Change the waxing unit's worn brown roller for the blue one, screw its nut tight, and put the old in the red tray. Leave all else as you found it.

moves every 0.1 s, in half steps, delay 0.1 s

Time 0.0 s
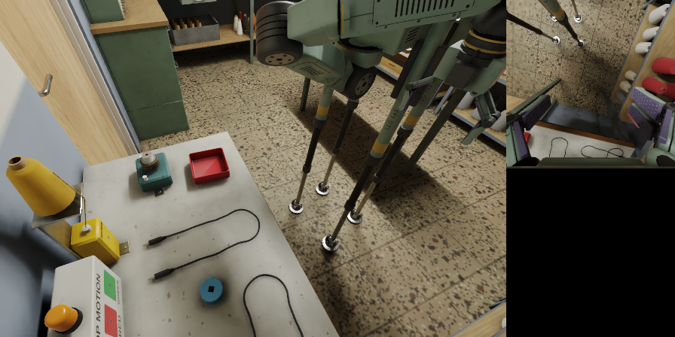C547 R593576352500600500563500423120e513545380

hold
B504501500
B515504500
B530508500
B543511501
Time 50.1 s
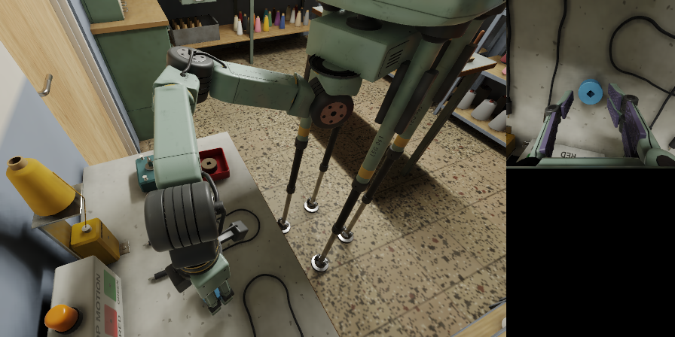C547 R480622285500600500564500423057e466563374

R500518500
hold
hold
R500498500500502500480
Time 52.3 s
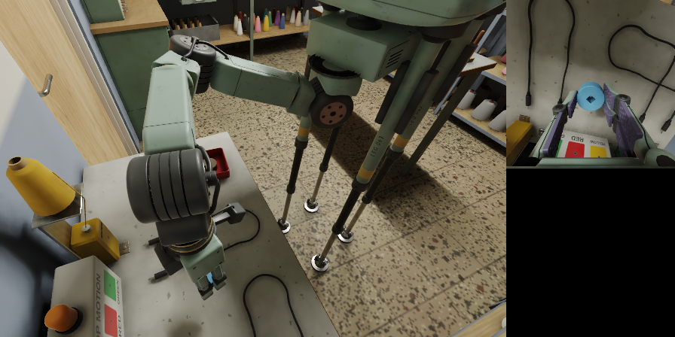C547 R478607289500600500560500420042e467557378

R449464580502532499500e503478577
R445486585500534498500e501490583
R441496592500538500500
R442500590502536500500
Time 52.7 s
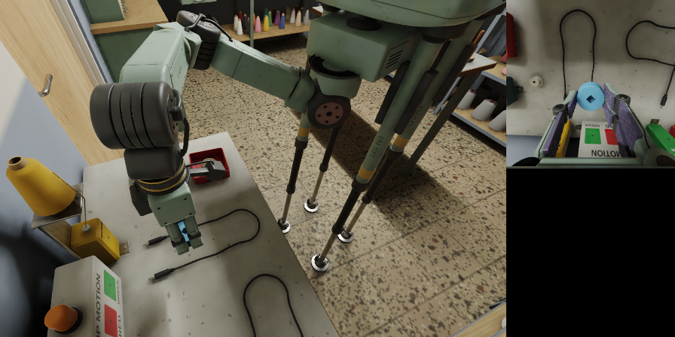C547 R468599305500600499540499409042e468552394

R442500590502536500500
R441500592502538500500
R441500592500538500500
R441500592500536500500
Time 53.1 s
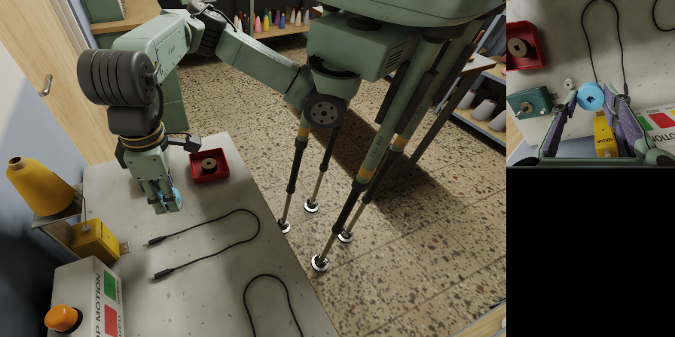C547 R456599324500600500514500401042e470552413

R439500592502536500500e524496566
R439500592502538499500e528494561
R441500592500538500500
R445504587500534500500
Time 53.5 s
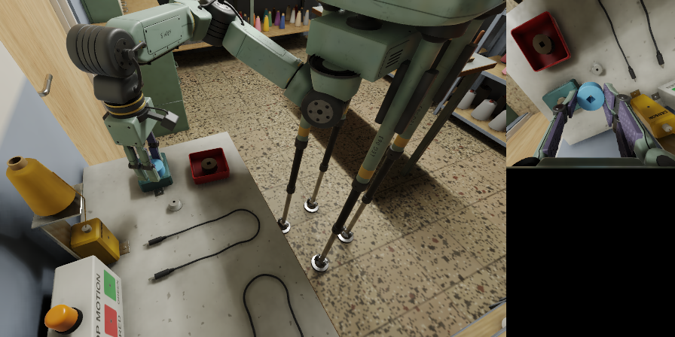C547 R443599345500600500486500401042e475552428

R451510578502532500500
R468524554502522500500
R484532523
R495524505500502500500
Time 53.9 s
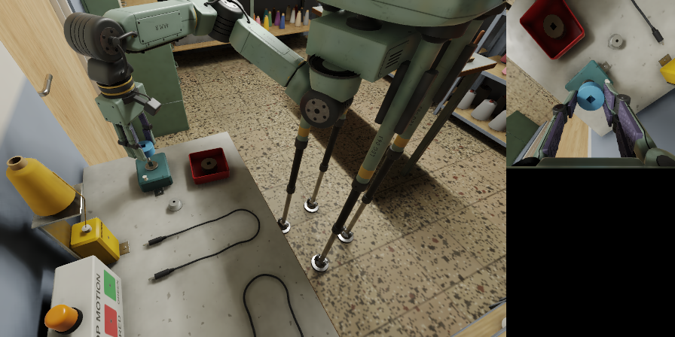C547 R433601361500600500464500407042e479554437

hold
hold
hold
R500508498
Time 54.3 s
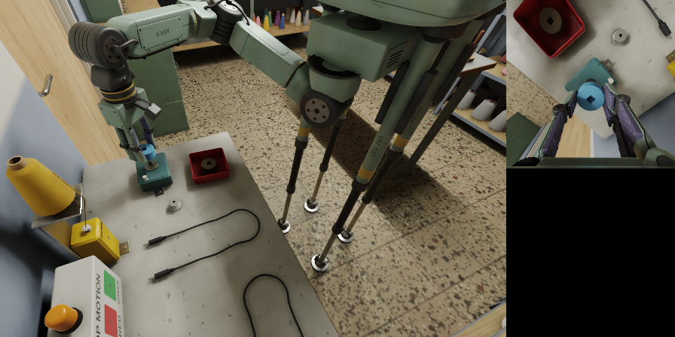C547 R432604361500600500463500407042e479555438

R502514499500498500500
R502516500
R500516500
R500516500
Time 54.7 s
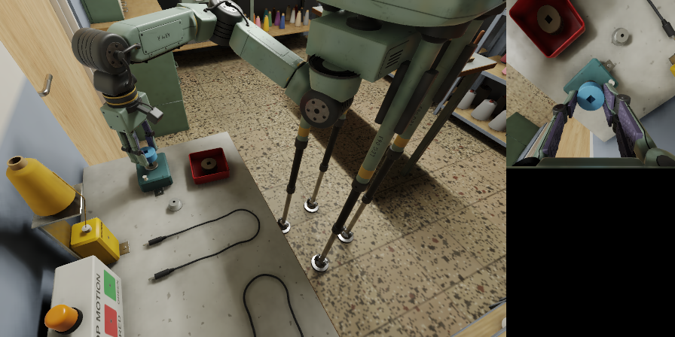C547 R433607361500600500464500407042e479556438

R500518500
R500518502
R500522500
R500520500
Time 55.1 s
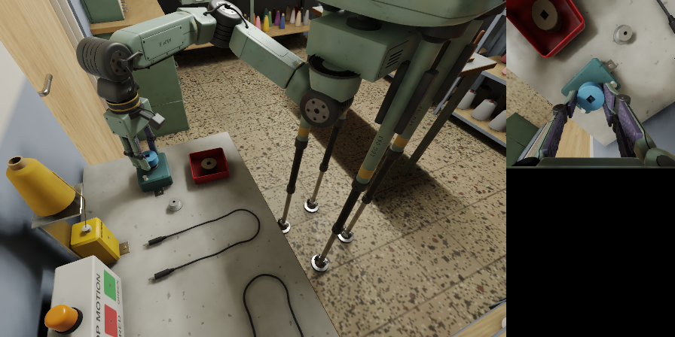C547 R432611361500600500464500407042e478558439

R500514500
R500506500
R500502500
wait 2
R500502500500500500510
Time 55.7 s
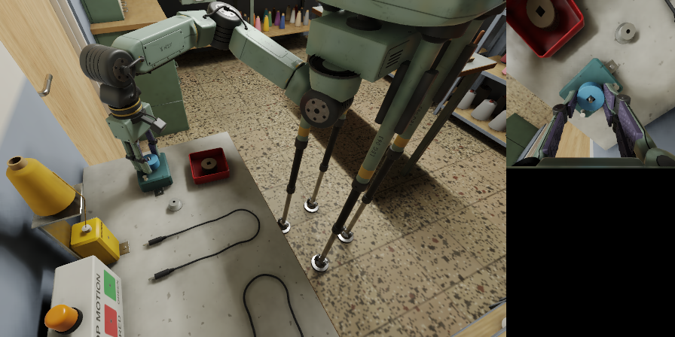C547 R433613361500600500464500407042e478560439

hold
hold
hold
R500488500
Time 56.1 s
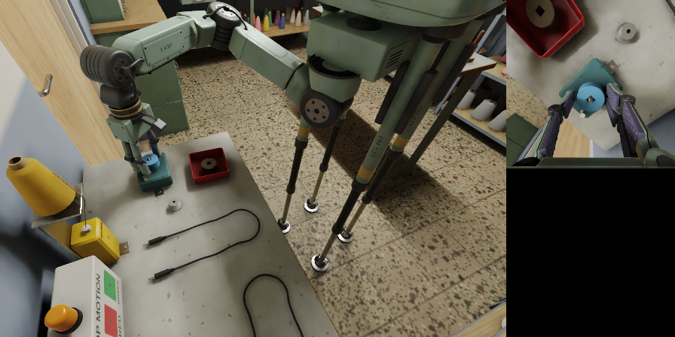C547 R433614361500600500464500407052e478560439

R500468500
R506448491500488500500
R519440476500466500500
R531450458500442500500
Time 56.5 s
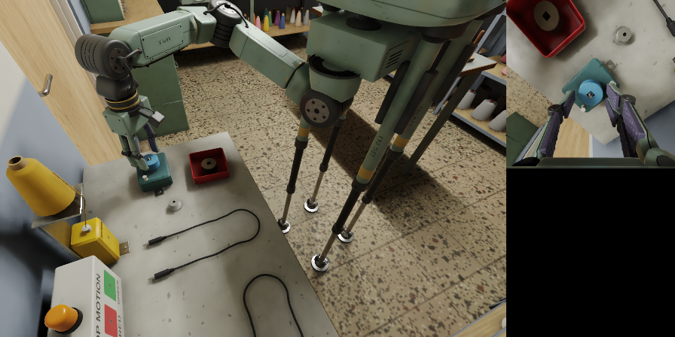C547 R433608361500600500467500405052e479557438

R546474442502416500500e482498466
R554496433502402500500e474510463
R556502428500396500500e470520457
R552518435500406500500
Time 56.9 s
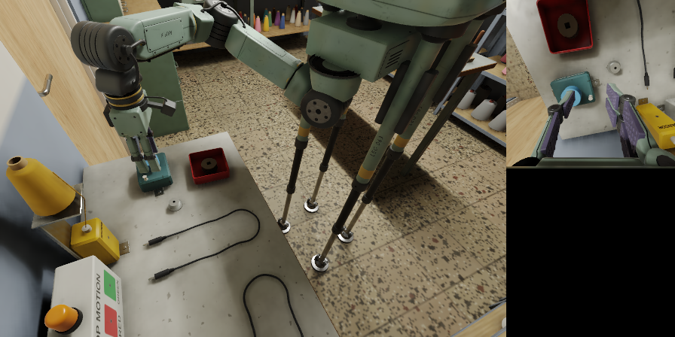C547 R442601349500600500523500403052e475557431

R543542445500422500500
R530556462500444500500
R513556483500472498500
R503538495
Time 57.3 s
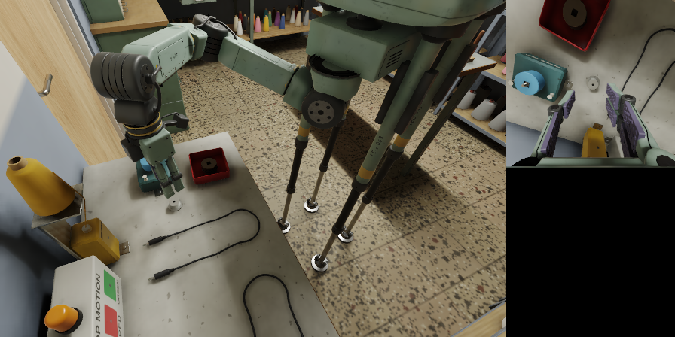C547 R451608337499600500573501432052e469564424

R500516500498500500500
hold
hold
hold
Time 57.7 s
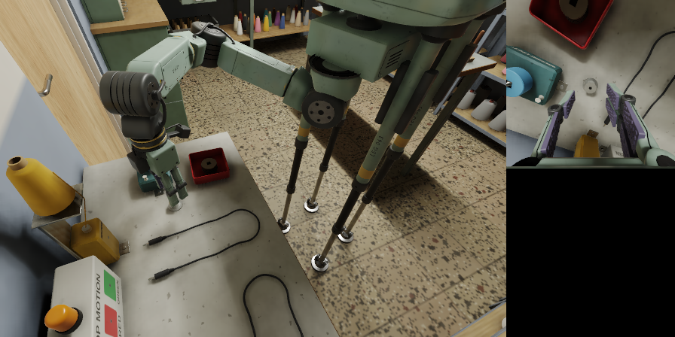C547 R451613337500600500576500435052e468567425

R500514500500500500485
R498530500
R498542500
R500544500
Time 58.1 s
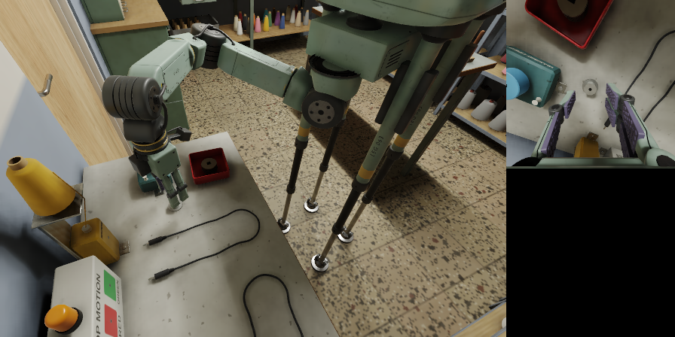C547 R451616337500600500576500435048e468568425

R500538500
R500528500
R500514500
hold
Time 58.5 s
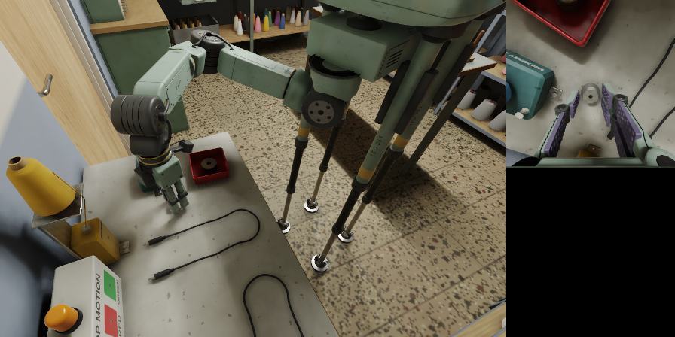C547 R451624337500600500576500435037e467572425

hold
R500500500500500500475
hold
hold
hold
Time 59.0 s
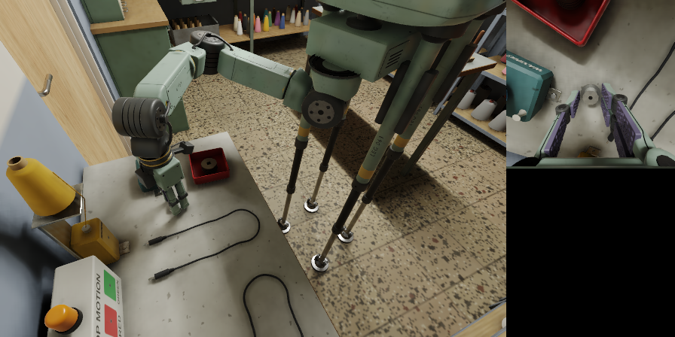C547 R451625337500600500576500435034e467572425

hold
hold
hold
hold
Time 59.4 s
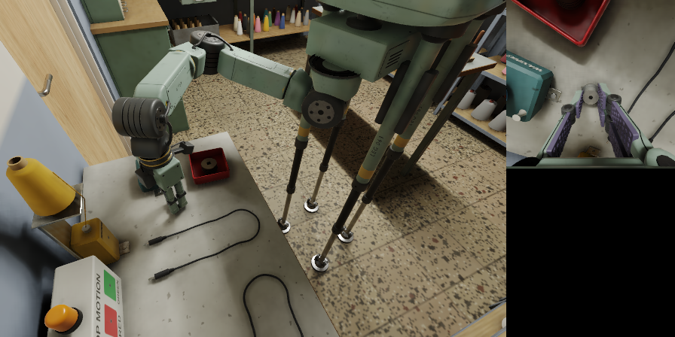C547 R451625337500600500576500435023e467572425

hold
hold
R500482500
R500462500
R500438500
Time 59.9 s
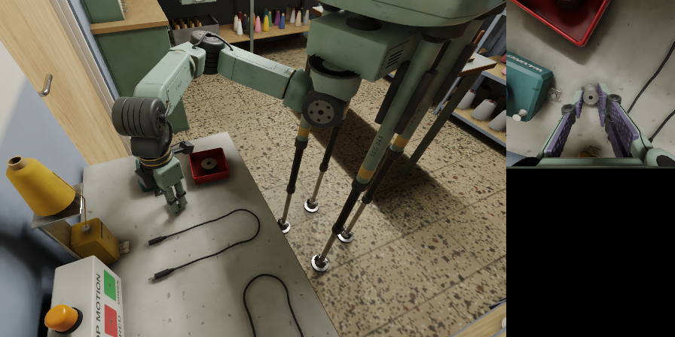C547 R451624337500600500576500435023e467572425

R500424502
R491420510
R482424522
R466442545500498500500
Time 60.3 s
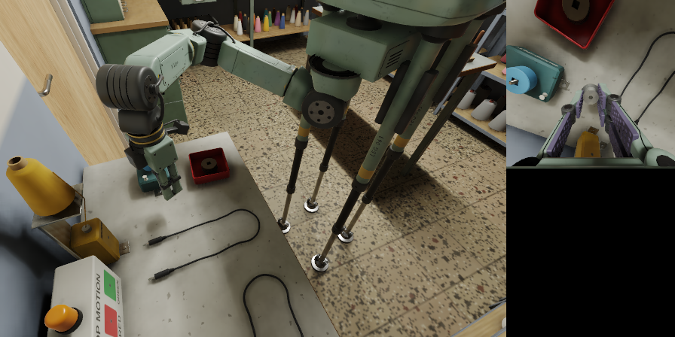C547 R451609338500600500576500435023e469565425

R451464562
R442484574500496500500e518502542
R442498574e519504540
R448508567502498500500
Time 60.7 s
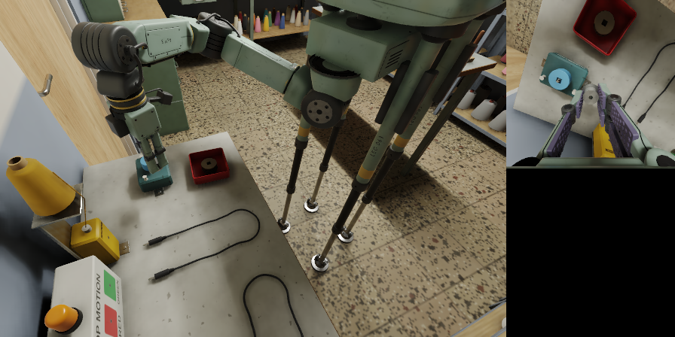C547 R441600350500600499577499436023e472563431

R458516551502498500500
R476522529
R491524512
R500516502
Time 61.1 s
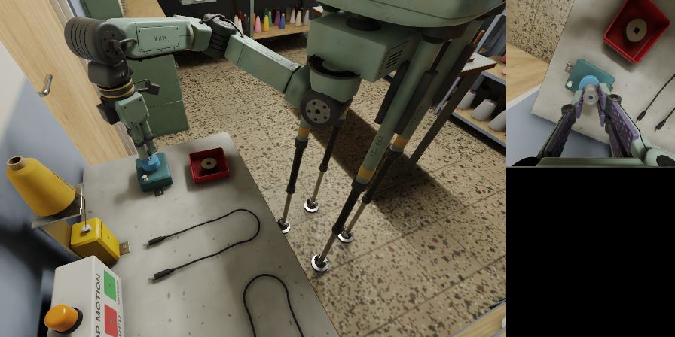C547 R432603361500600500578499437023e474566437

hold
hold
hold
R500502498
R500504498
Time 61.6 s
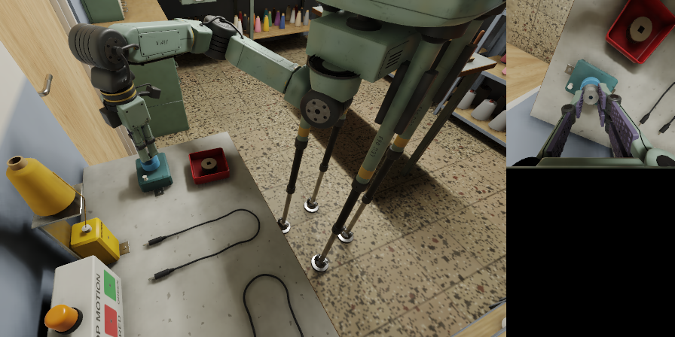C547 R432605361500600500578500437023e474567437

R502506499
R502506499
R500508500
R500508500
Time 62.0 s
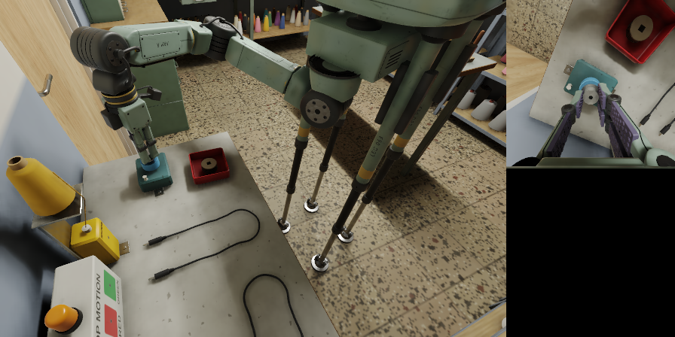C547 R432606361500600500578500437023e474568438

hold
hold
R500502500500544500500
R500502500498590500500
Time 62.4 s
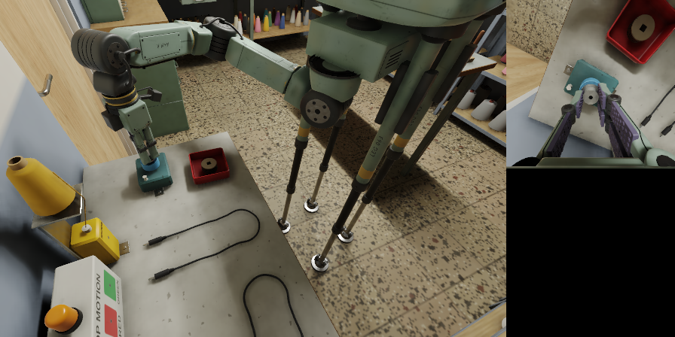C547 R432607361500600500576500435023e474568438

R500502498498610500500
R500502498500612500500
R500502498500614500500
R500502498498612500500
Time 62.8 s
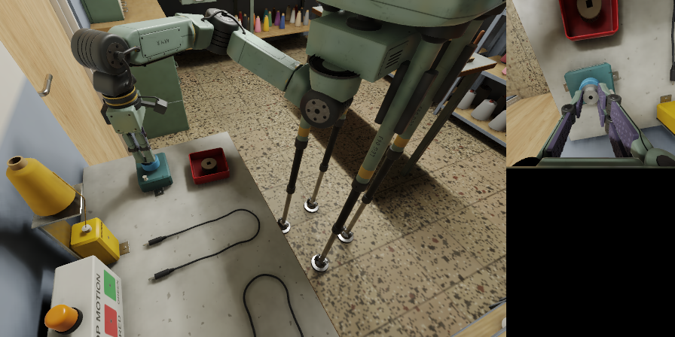C547 R432607361500600500505500400023e476563438

R500502498498612500500e515464500
R500502498500610500500
R500502498500612500500e504494501
R501502496500610500500
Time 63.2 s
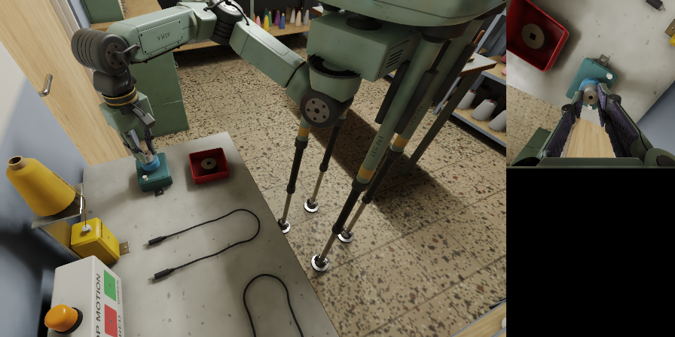C547 R432607361500600500430500429023e479556438

R501502496500610500500e498508501
R501502496498610501500
R501502496498612501500e500502502
R500502498500612500500e498506501
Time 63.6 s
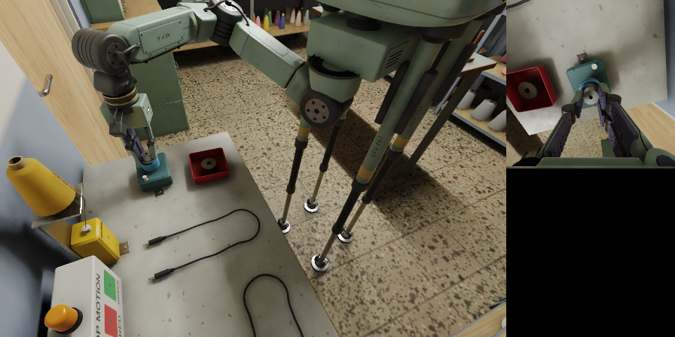C547 R433607361500600500400500502023e479556438

R499502498500612500500e498502500
R499502498500610500500e500504502
R499502498500610502500
R499502498500610502500e500504502
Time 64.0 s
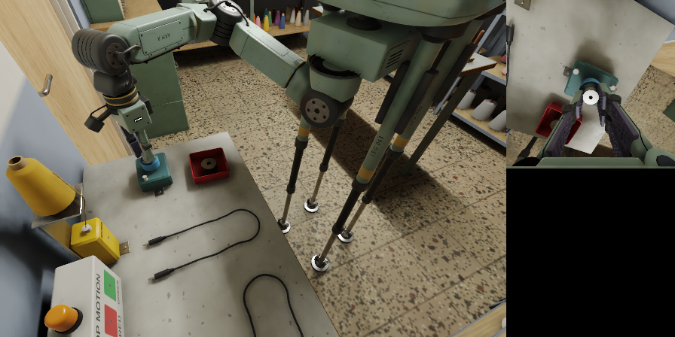C547 R433607361500600500434500575023e479556438

R499502498500612500500e498506501
R499502498500612500500e498506501
R498502500500612500500e500502502
R498502500500612500500e502496500
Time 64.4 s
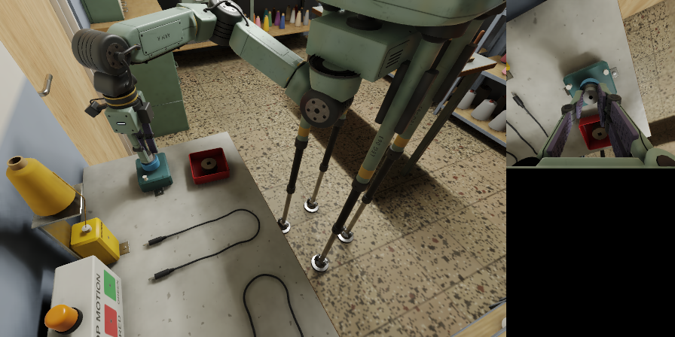C547 R433607361500600500511500599023e479556438

R500502500500612500500e501502502
R500502500500610502500
R500500500500610500500e500504502
R500500500500610500500e498506501
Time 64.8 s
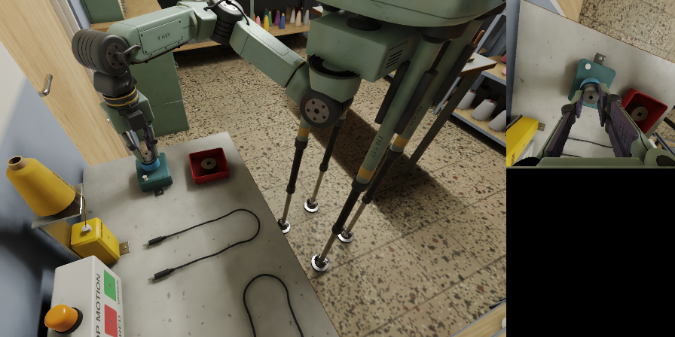C547 R433607361500600500581500559023e479555438

R500500500500610500500
R502500500500604500500
R502500500500566500500
hold
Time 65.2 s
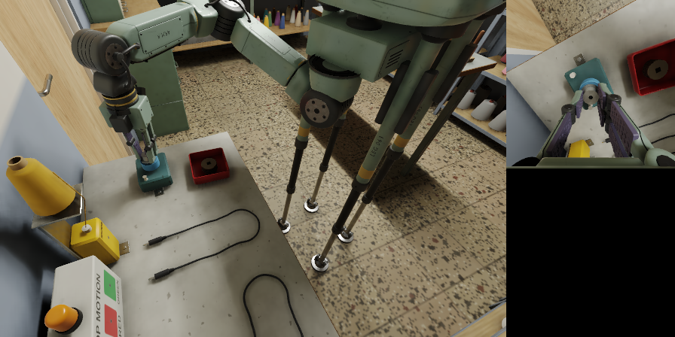C547 R432607361500600500599500487023e480553437

hold
hold
R502502500500500500510
hold
hold
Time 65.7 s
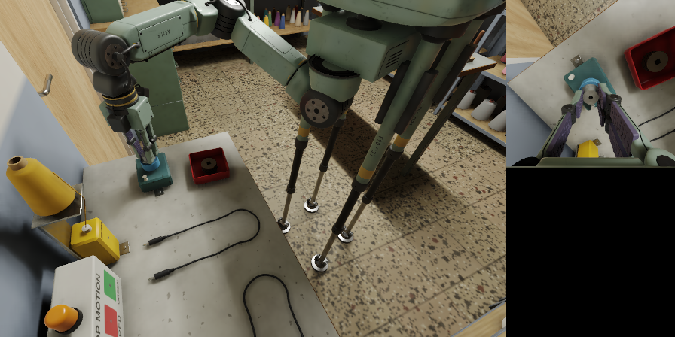C547 R432607361500600500598500482024e481552437

hold
hold
hold
R500498500500474500500
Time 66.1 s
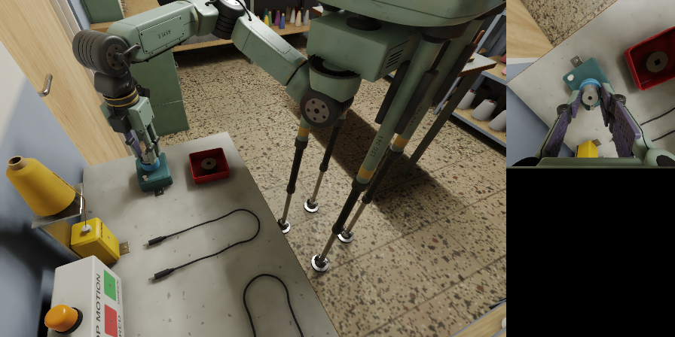C547 R433607361500600500598500482033e481552437

R500498500500432500500
R500500500500400500500
R500500500500390500500
R500500500500388500500e484540504
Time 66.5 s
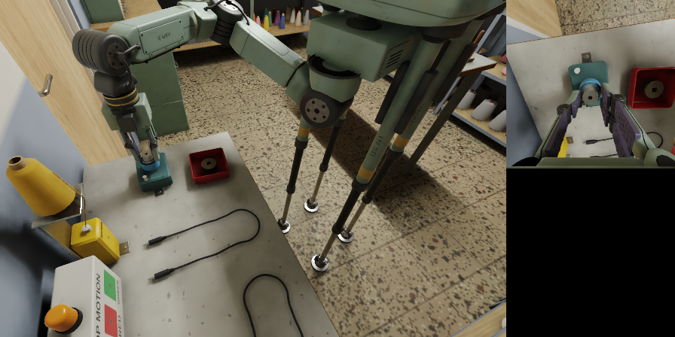C547 R433607361500600500594500535033e479555438

R500500500500390500500
R500502500500390500500
R500500500500388500500
R500500500500390500500
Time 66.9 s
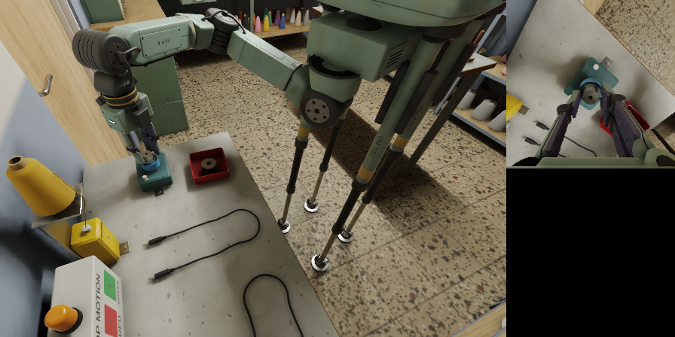C547 R433607361500600500537500593033e476563438

R500500500500392500500e500500500
R500500500500388500500
R500498500500388502500e500498500
R500500500500388500500e502494500
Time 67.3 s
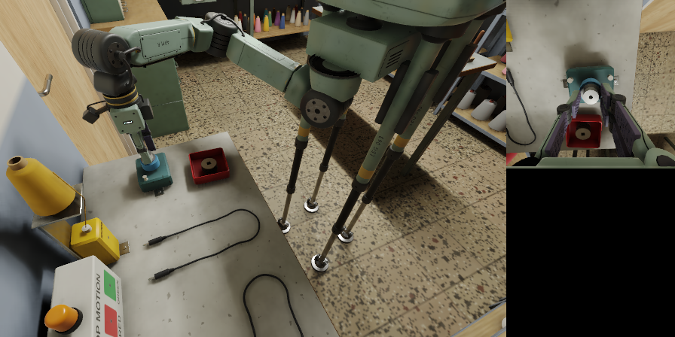C547 R433607361500600500458500591033e475565438

R500500500502388500500
R500500500500388500500e498506500
R500502500500390500500e502496500
R500500502500388500500
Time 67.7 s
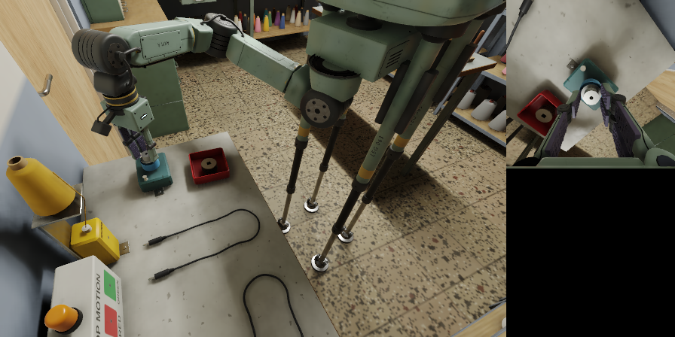C547 R433607361500600500405500531033e475566438

R500498500500390500500e502494500
R498500500500390500500e504492501
R500500500500390500500
R500500500500390500500e500502500
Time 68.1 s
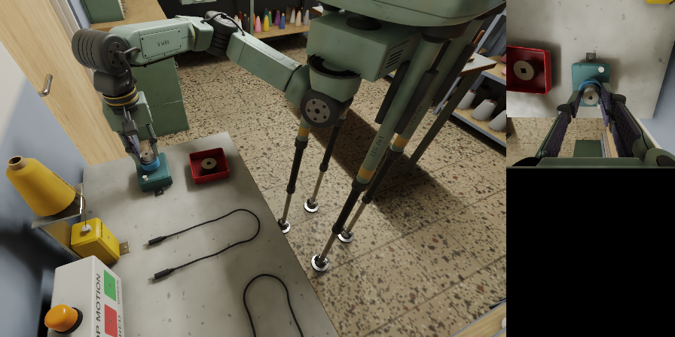C547 R433607361500600500412500452033e476565438

R500500500500388500500e502494500
R500500500500390500500
R500500500500388500500e502496500
R500500500500390500500
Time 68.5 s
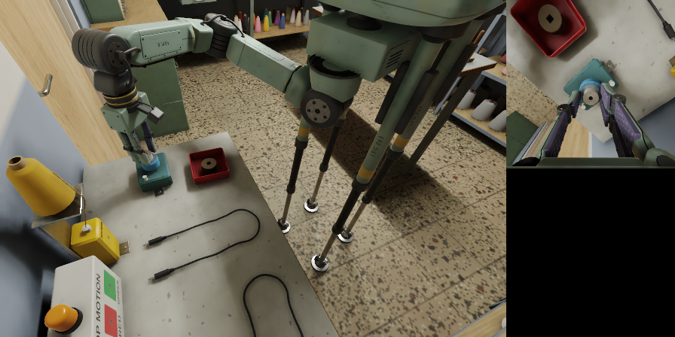C547 R433607361500600500476500403033e475566438

R500498500500390500500e496510499
R500500500500390500500e500498500
R500500500500388502500e502492500
R500500500500414502500
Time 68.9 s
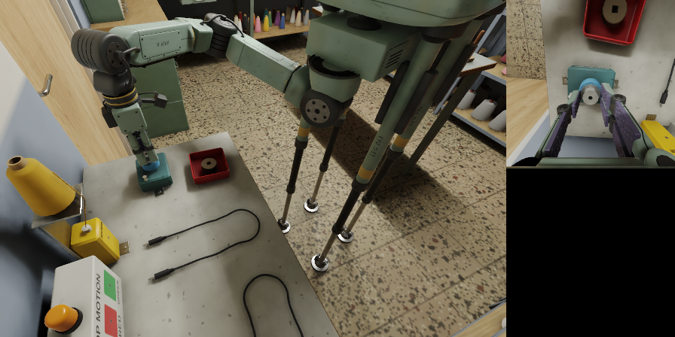C547 R433607361500600500555500416033e475566438

R500500500500458500500
hold
hold
R500500500500500500480
